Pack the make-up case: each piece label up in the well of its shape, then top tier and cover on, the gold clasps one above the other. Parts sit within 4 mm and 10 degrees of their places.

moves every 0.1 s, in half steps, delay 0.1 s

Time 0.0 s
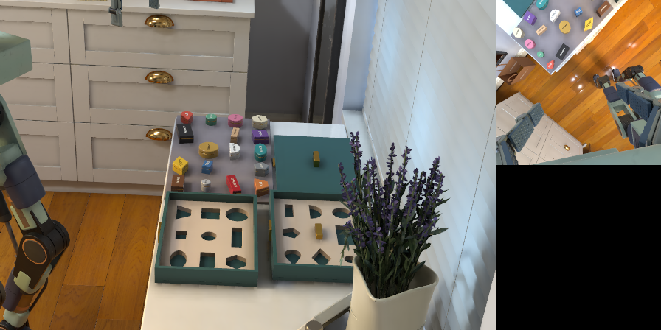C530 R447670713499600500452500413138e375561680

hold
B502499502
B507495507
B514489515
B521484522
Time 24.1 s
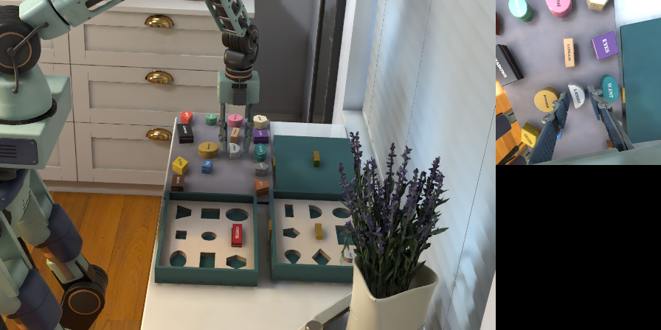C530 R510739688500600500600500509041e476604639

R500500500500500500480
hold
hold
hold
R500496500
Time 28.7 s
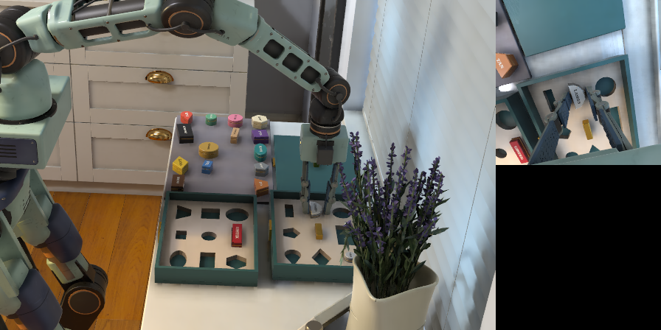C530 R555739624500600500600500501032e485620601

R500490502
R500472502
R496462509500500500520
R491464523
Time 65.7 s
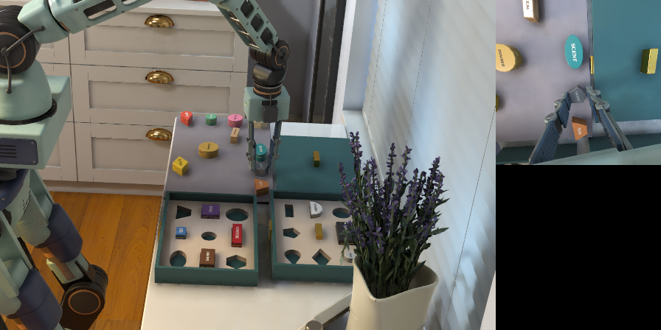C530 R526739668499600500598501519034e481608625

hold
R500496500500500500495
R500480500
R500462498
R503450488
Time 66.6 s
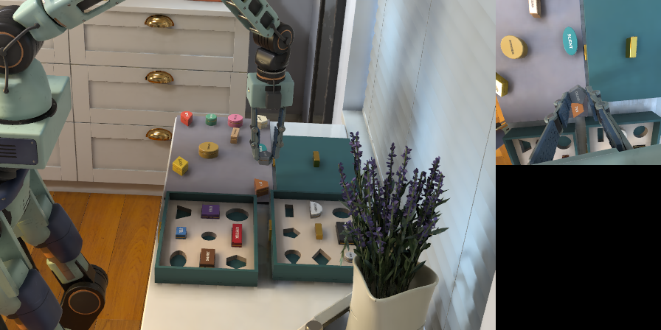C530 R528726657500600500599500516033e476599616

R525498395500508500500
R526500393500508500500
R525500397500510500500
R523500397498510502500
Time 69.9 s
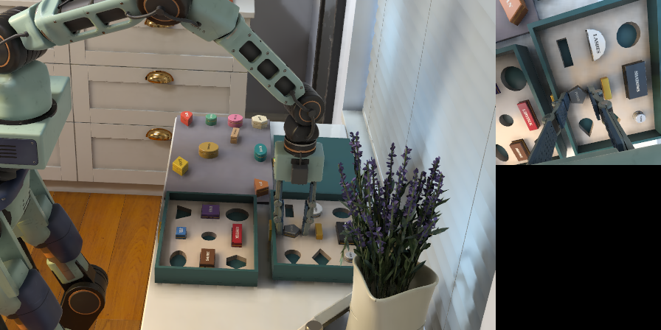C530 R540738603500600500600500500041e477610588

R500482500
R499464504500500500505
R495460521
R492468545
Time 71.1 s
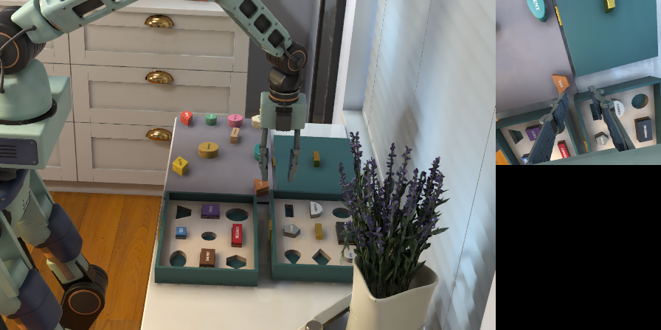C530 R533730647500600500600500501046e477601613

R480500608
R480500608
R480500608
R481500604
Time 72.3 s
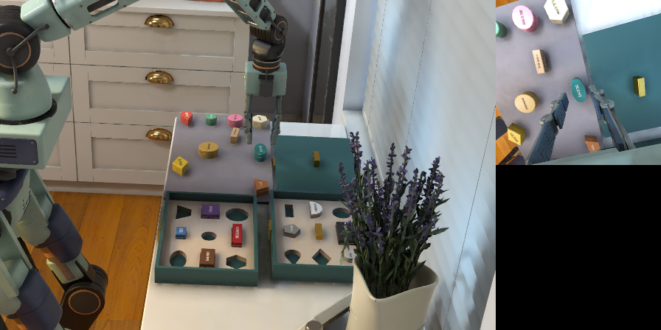C530 R525733688500600500600500502046e479608638

hold
hold
R502508500
R502520500
R502530500
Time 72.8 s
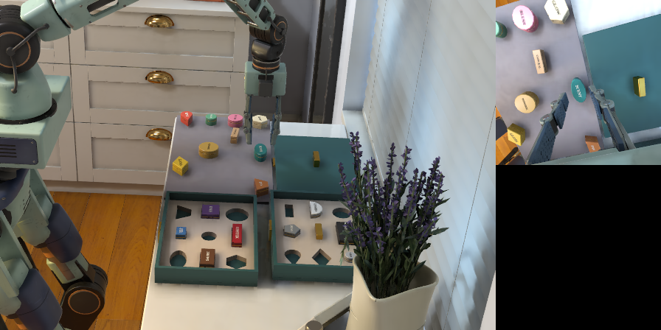C530 R525733688500600500600500502046e479608638

R500530500
R500520500
R500508500
R500502500
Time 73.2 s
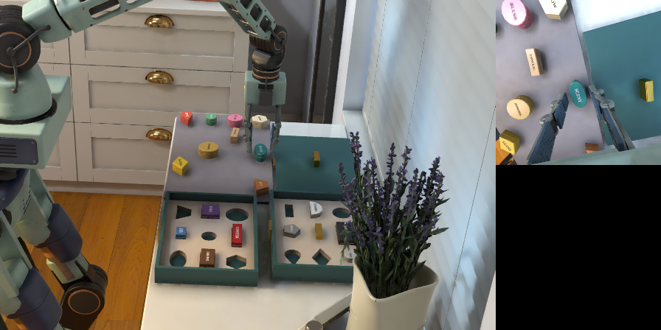C530 R525739688500600500600500502046e480612639

hold
R500500500500500500481
hold
hold
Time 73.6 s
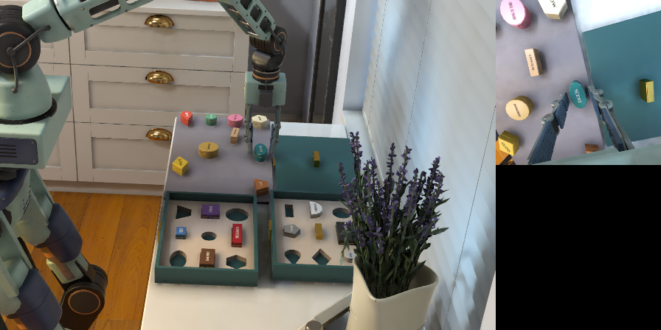C530 R525739689500600500600500502032e480612639

hold
R500496500
R500480500
R498460498
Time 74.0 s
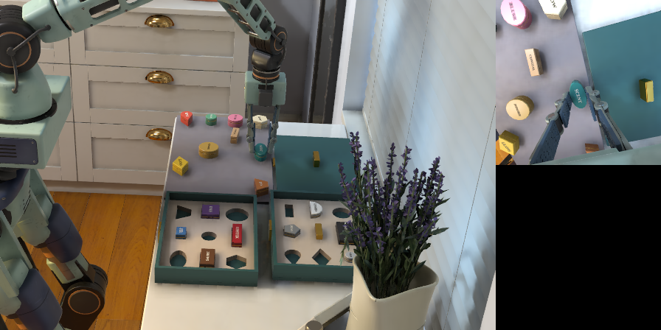C530 R525738688500600500600500502031e480612639

R495446485
R489444469
R477458439
R466480413
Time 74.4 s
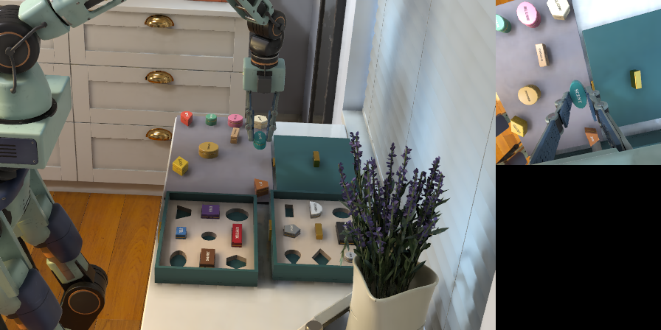C530 R523727681501600501600499502031e476600632

R463494398
R462498395
R460500395
R462500395498500502500
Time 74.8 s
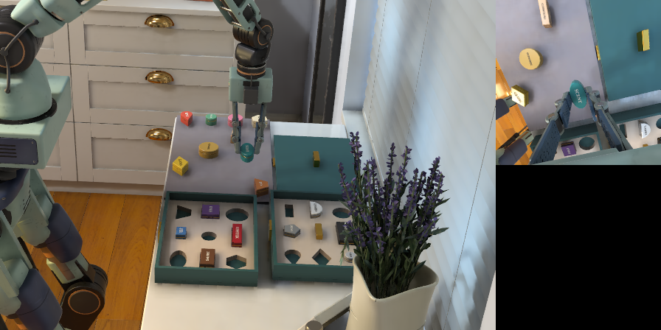C530 R514726659500600501600500502031e470590619

R462500395
R461500397
R460500397
R460500395500502502500
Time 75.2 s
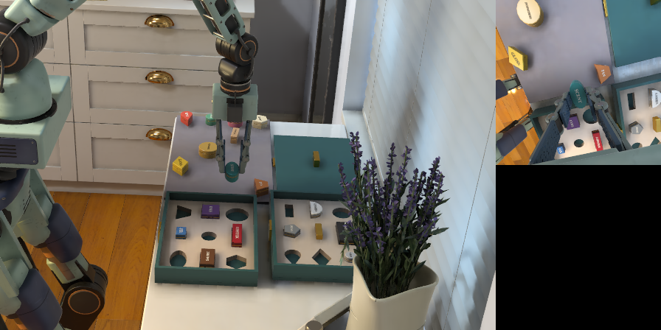C530 R505726636500600501600500502031e464584607

R462500395
R462500393
R460500395498500500500
R460500395
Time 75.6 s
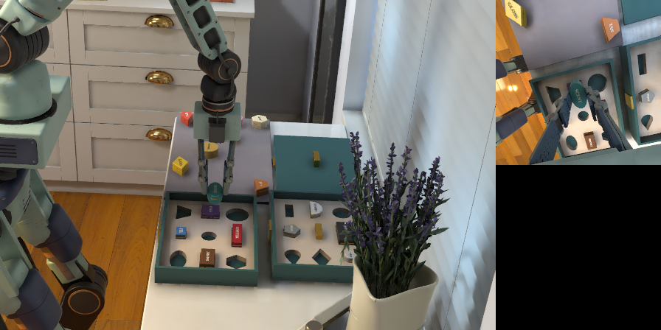C530 R497726613500600501600500501031e456580595

R461500397
R462500395
R460502395e458500439
R461506399498502502500e462504442
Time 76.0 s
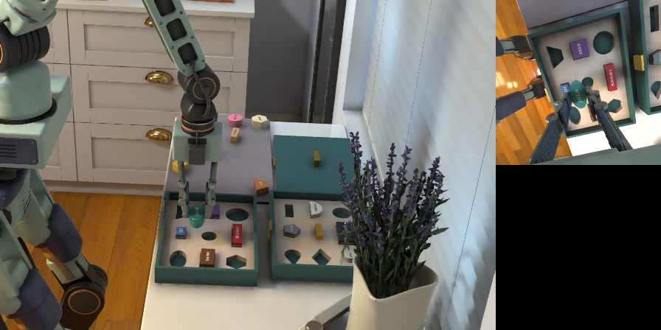C530 R488726591500600501600500501031e447578582

R469518417e479512454
R477532438e499518467
R486536462e515520481
R497528487e520516494
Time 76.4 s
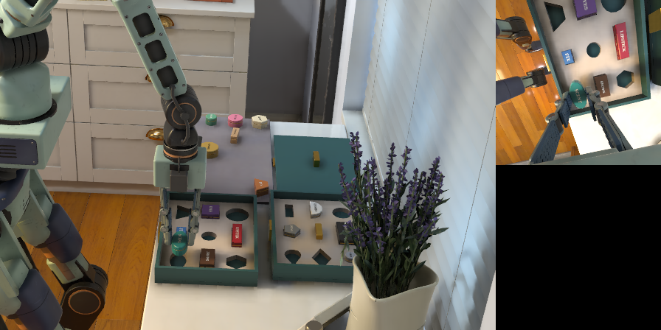C530 R482732577500600501600500500031e445582574

R500516498e514508503
R500504500500500500500e505502505
Re500498502
hold
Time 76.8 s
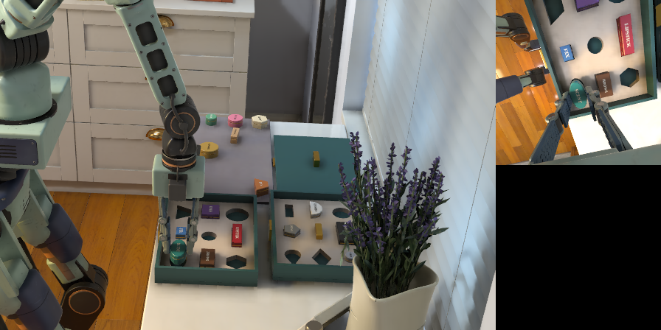C530 R482734577500600500600500500031e447583574

R500502500
R500504500
R502508502
R502508502
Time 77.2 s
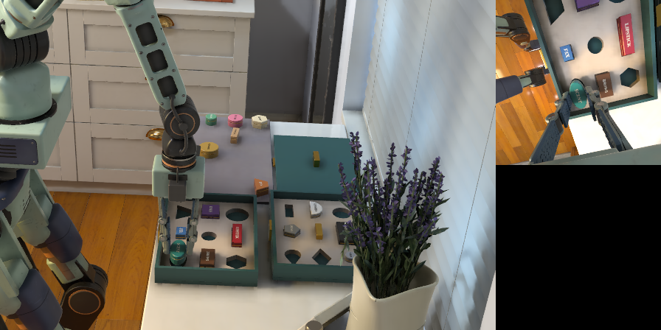C530 R482735577500600500600500500031e448584574

R500508500
R500508498
R500510500
R500510500
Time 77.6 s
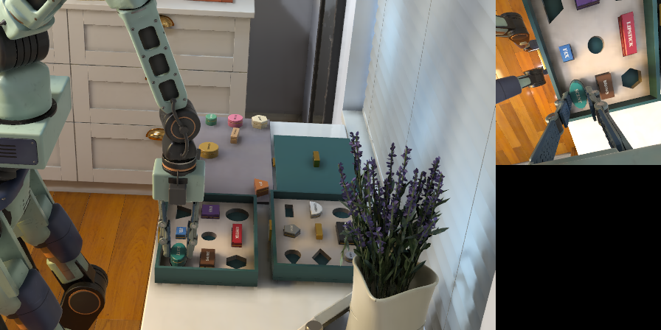C530 R482736577500600500600500500031e449585574

R500508500
R500508500
R500508500
hold
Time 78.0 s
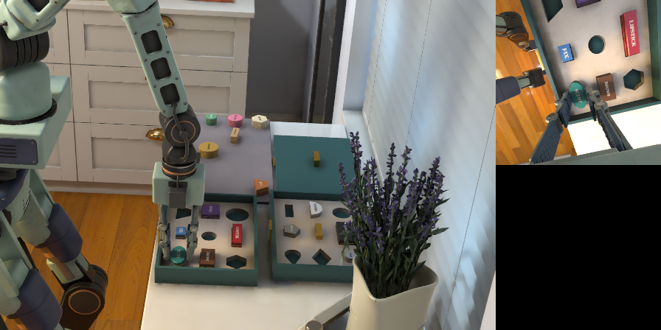C530 R482738577500600500600500500031e451586574

R500500500
hold
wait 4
R500500500500500500510
R500500500500502500507
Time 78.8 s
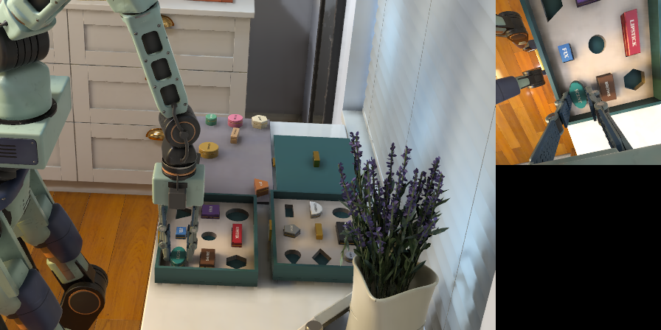C530 R482738577500600500600500500034e451586574

hold
R500500502500500500500
hold
R500488500
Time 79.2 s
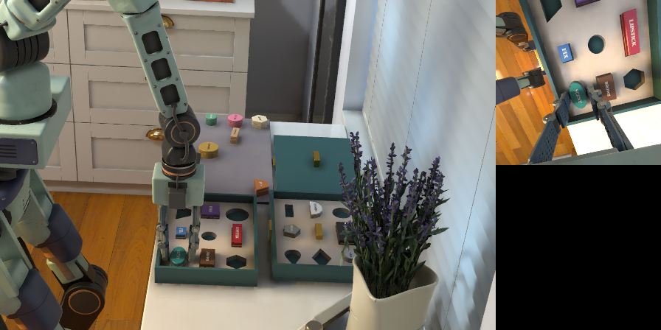C530 R482738577500600500600500500038e451586574

R500470500500500500508
R498460510
R496464528500502500500
R496476554500506500500
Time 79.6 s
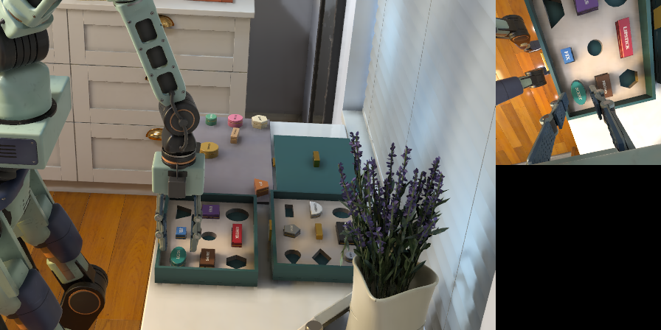C530 R482731580500600500600500499046e446581577

R496488581500508500500
R495496597500510500500
R493498603502512500500
R493500605502512502500
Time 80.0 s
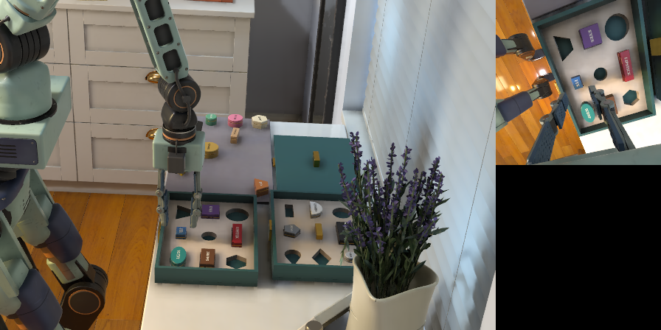C530 R481729599500600500600500491046e451577591

R493500605502512502500
R493500605502512500500
R493500605500514500500
R493502605500514500500
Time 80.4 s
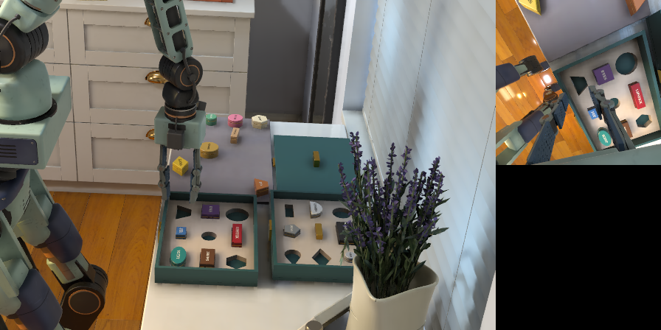C530 R480729622500600500598500482046e455576609

R493500605502514500500
R493500605502514500500
R493500603502512500500
R493500605502510500500
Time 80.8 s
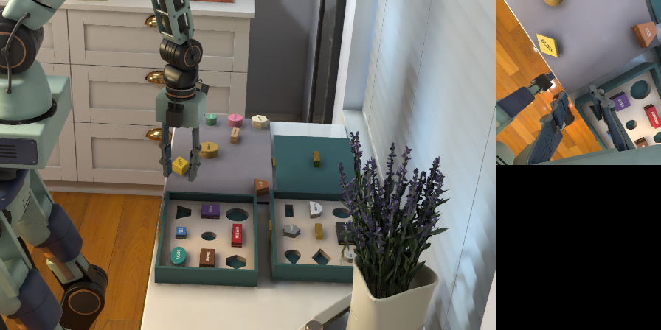C530 R479729645500600500596500472046e455577625

R491500603502510500500
R492504590502510500500
R495508577502508500500
R496512552
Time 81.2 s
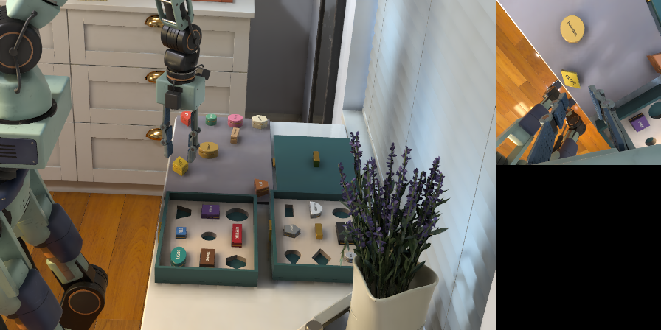C530 R477730664500600500594500465046e455579638

R498516528
R499512512500502498500
hold
hold
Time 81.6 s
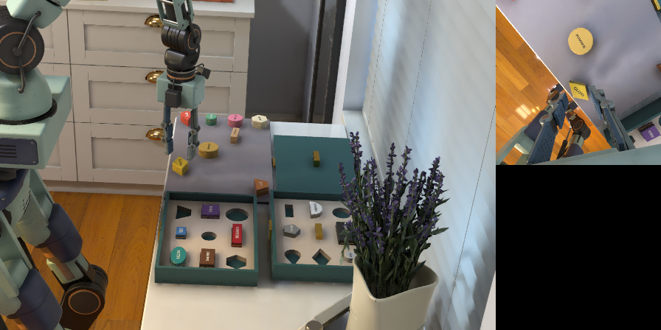C530 R477732668500600500593500464046e456581643

hold
R502510498502498500500
R503522497
R503528497
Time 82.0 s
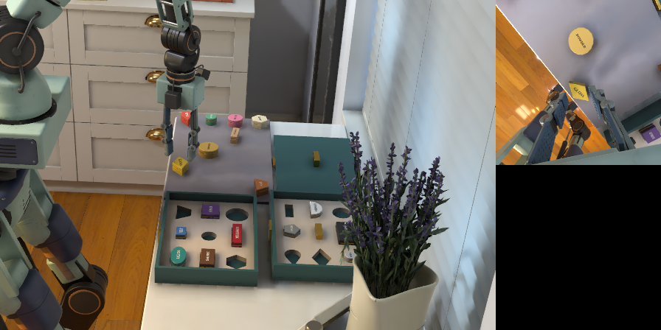C530 R477734668500600501593500464046e456582642

R500528500
R500520502
R500510500
hold
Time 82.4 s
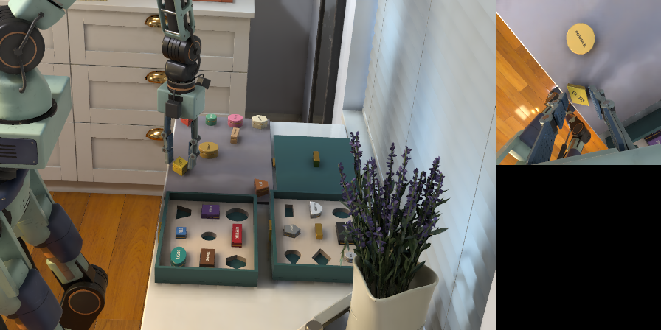C530 R477739668500600501593500464046e459586645

hold
R500500500500500500481
hold
hold
hold
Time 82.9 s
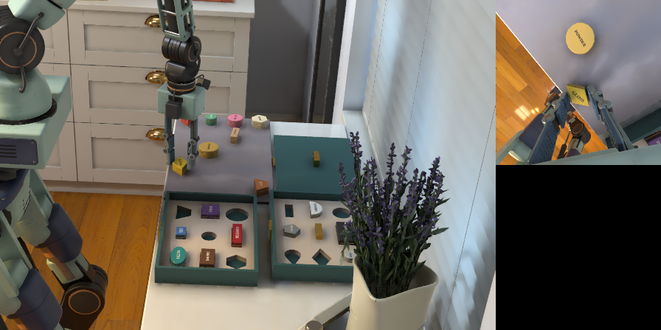C530 R477739668500600501593500464032e459586645

R500496500
R500480500
R500460498500500500495
R509448488
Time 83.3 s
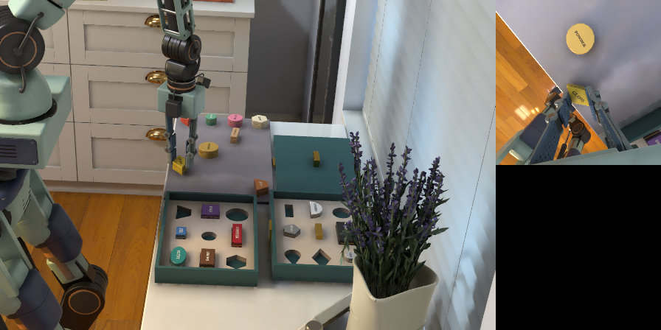C530 R477736668500600501593500464032e457583643

R522448476
R543464456500502502500
R561480436500504500500
R571492422500506500500
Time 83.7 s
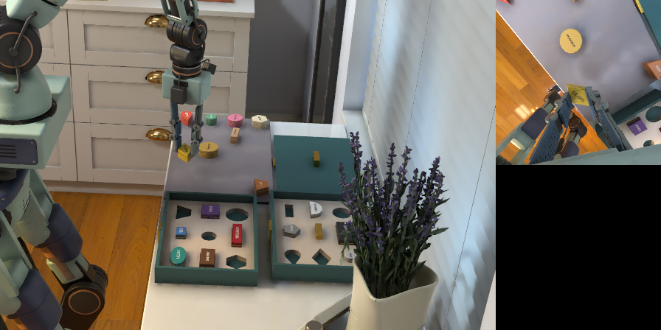C530 R484727661500600500593500463032e456578630

R571498420
R574500418498504500500
R573500420498506500500
R573500420498506498500
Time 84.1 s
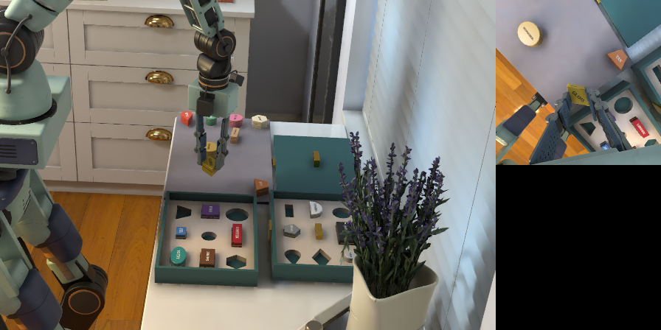C530 R500726643499600500592501460032e462582617

R573500420500506498500
R574500418500506500500
R573500422498506500500
R573500420498506498500
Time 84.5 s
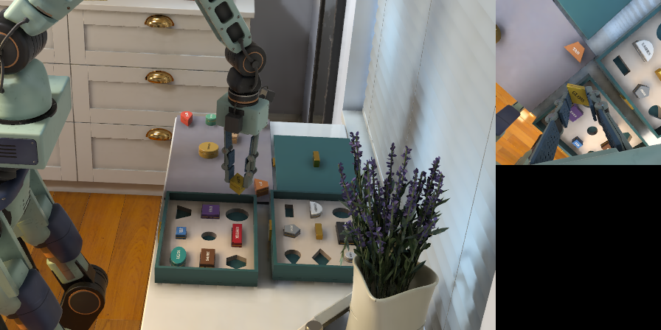C530 R515726626499600501590501456032e466587606

R571500420
R574500418500504498500
R573500420498506498500
R573500422498506498500
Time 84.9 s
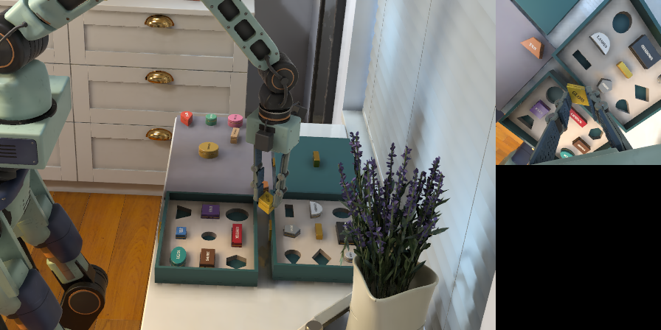C530 R531726608499600501588501453032e471595596

R571500422498506500500
R573500420
R571504422500504498500
R558516435
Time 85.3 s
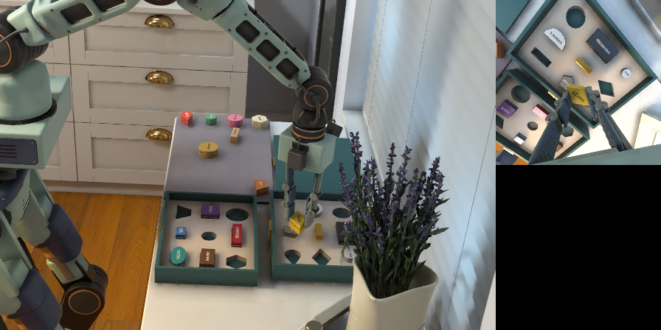C530 R547726591499600500587501450032e476608589

R543528452498502498500
R526532475
R510528490498502498500
R502516498
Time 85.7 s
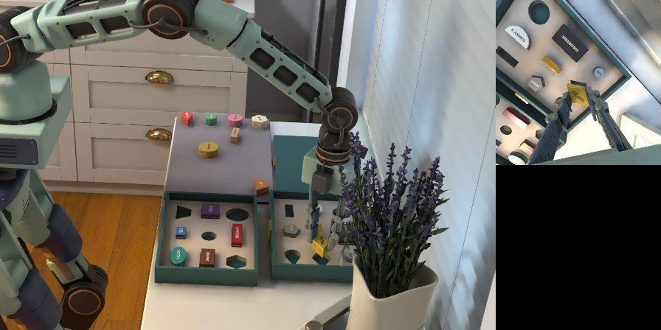C530 R555732582499600501586501449032e480617587

hold
hold
hold
R500502500
R500506500
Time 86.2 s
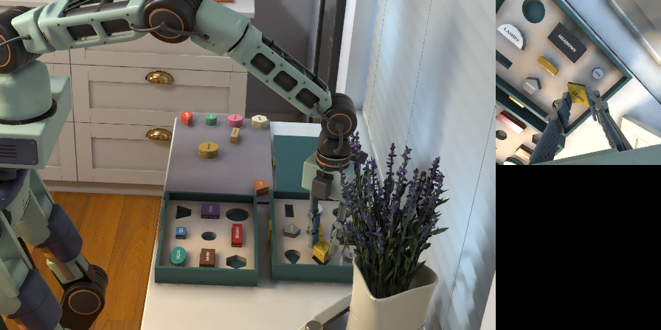C530 R555733582500600500585500448032e480617587

R500508500
R500508500
R500508500
R500510500
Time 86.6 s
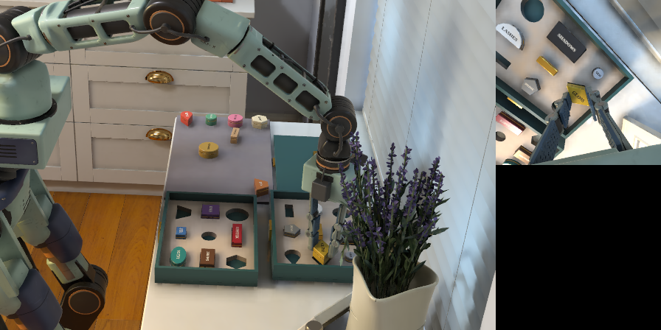C530 R555735582500600500585500448032e480619587

R500510500
R500508500
R500508500
R500508500
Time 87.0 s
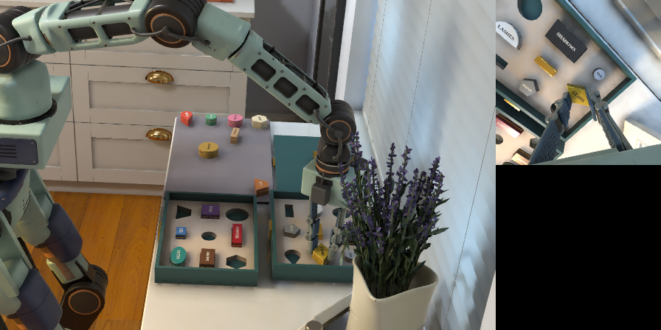C530 R555737582500600500585500448032e481620587

R500508500
hold
hold
R500500500500500500510
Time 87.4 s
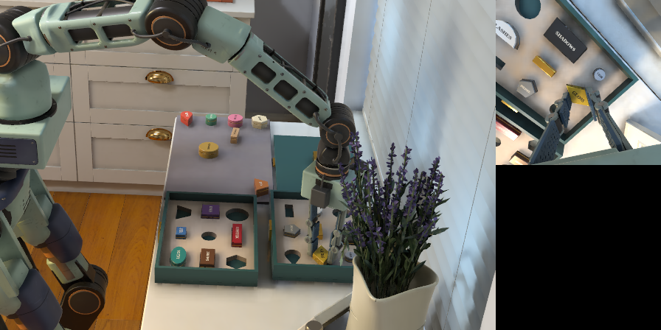C530 R555738582500600500585500448032e481620587

R500500500500500500507
hold
hold
R500498500
R500480500
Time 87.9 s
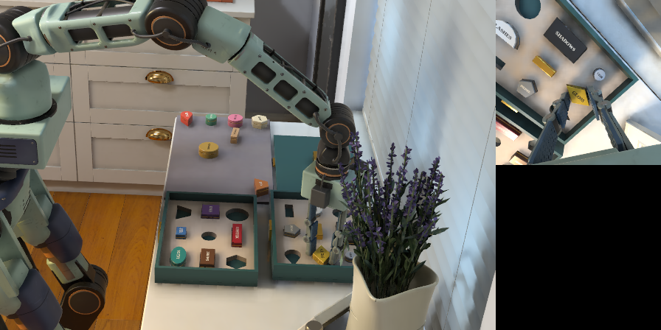C530 R555738582500600500585500448039e481620587

R499462506500500502513
R494458527500502500500
R490470553
R484482580500504500500
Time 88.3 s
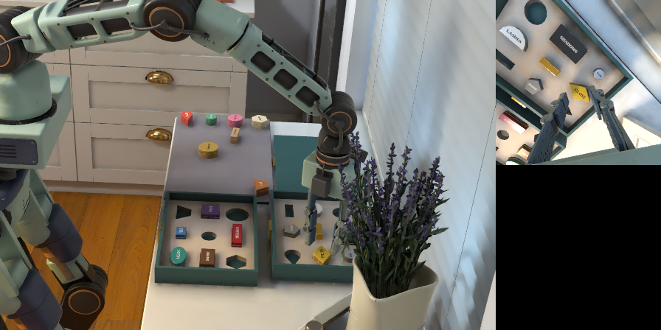C530 R554731586500600500585500447052e479613589

R480492600500504502500
R478500610500506502500
R477500612500506500500
R478500608500506500500
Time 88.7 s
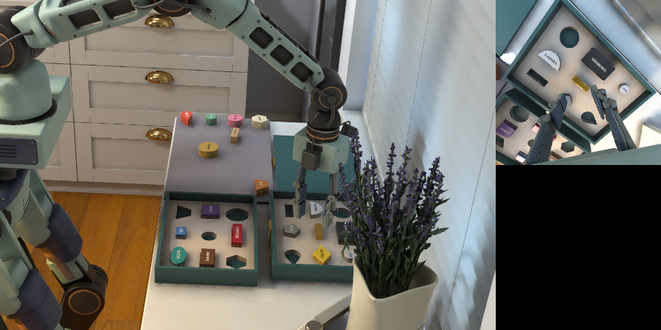C530 R550730607500600500583500444052e479607601

R476500607502506500500
R478500610502506500500
R478500610502508502500
R478500608500508500500e500498553
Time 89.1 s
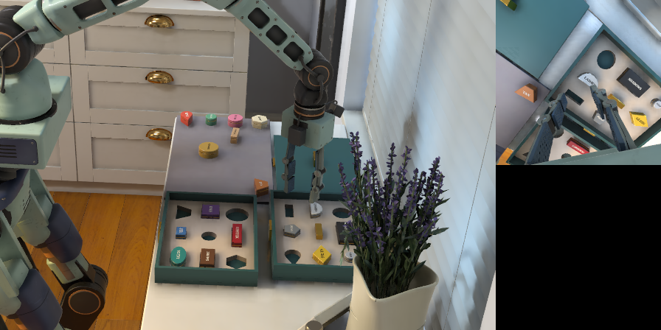C530 R545730631500600500580500440052e479604614

R478500610500508500500e498498555
R478500608502508500500e497500561
R477500612502508500500e496504565
R477500612500508500500
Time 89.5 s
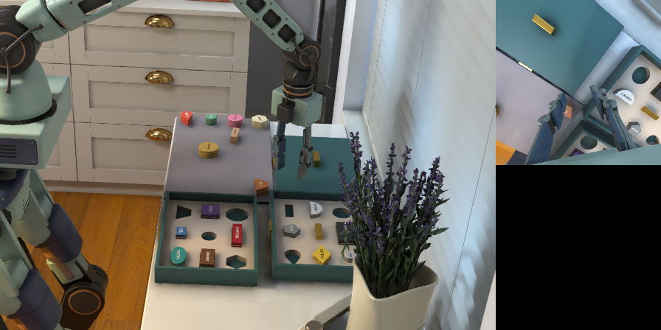C530 R541730652500600500577500436052e479604624

R478500610500506500500
R478500610502506500500
R476500607502508500500
R476500609500508500500
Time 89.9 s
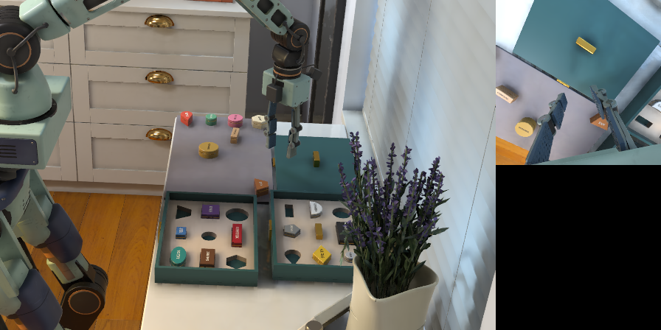C530 R535730679500600500572500431052e477607642

R478500608500506500500
R478500610502506500500
R478500608502506500500
R476500607500506500500
